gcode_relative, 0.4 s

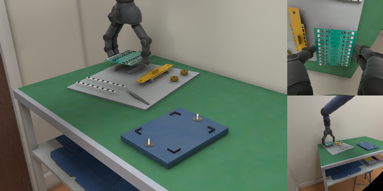R 881 177 836, -1 1 -100, -41 91 2, 113, tips 0 -70 177, 15 66 178, -15 66 178. Camera 390 -819 1189, 43 80 -41, 87 -50 -5

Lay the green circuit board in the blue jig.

G91 G1 X-15.0 Y-56.9 Z26.8 A-0.1 B-0.1 C-1.5 S97.8
